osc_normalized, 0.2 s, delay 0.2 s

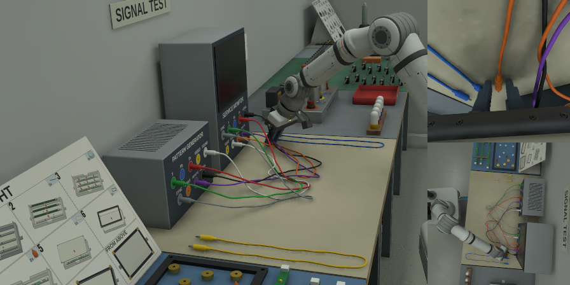R 588 -430 16, 43 -27 -86, 54 84 0, 23. Camera 380 1316 631, 21 -92 -33, -98 -20 -7

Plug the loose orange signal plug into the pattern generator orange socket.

[0.000, 0.000, 0.000, 0.000, 0.000, 0.000, 1.00]
